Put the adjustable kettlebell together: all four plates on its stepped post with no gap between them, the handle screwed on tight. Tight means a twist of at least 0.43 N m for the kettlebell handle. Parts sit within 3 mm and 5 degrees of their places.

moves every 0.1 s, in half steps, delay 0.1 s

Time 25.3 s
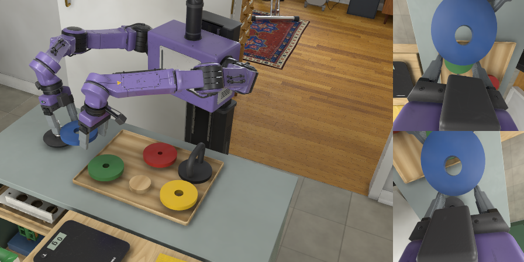C537 R405725551522596485443500418072e400689642 L430725534484598511556499583073e521671548

B500500432
B500500440
B500500452
B500500467
R520492487 L497492512 B500500484
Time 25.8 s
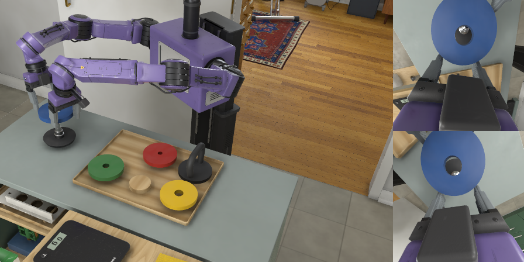C537 R384725580518596480425500433072e400689670 L404725558487598515574499567073e496671551

R521492483 L499492510
L499492510505500505500
hold
hold
hold
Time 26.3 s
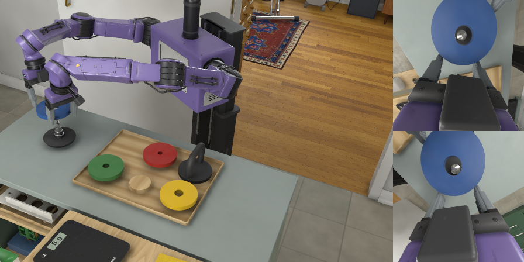C537 R383725583517596480424500435072e401689673 L402725561488598515576499565073e493671551

R517514496 L497516520
R519538497 L499540520
R519562497 L499562520
R518568494 L497568518
R516570494e494540509 L495568517
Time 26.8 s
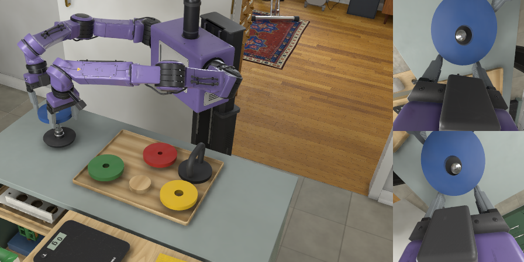C537 R383731584517596480424500435072e400691674 L403731562487598515576500565073e494673550

R517566492e495540503 L496566515
R517564492e496542501 L496562515
R515558491 L496558515e497530489
R515548491 L494548515
R515536491 L494538515
